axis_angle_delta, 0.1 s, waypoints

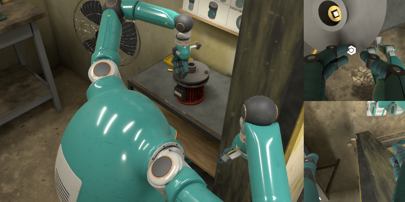R 182 -344 301, 0 0 -100, 0 100 0, 126, tips 0 -75 146, 12 74 147, -12 74 147. L 407 236 189, -1 1 -100, -21 -98 0, 20, tips 0 19 145, 12 -18 146, -12 -18 146. Base. Camera -272 -660 1024, 38 64 -66, 85 -53 -3

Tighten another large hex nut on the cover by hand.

right position: 0.0 0.0 0.0
left position: 0.1 -0.1 -0.1; rotation: 0.02 -0.01 1.00 15.7; gripper: 2.0; thumb: 0.0 0.0 0.0; index: 0.0 0.1 0.0; middle: 0.0 0.0 0.0
base: 0.0 0.1 0.0
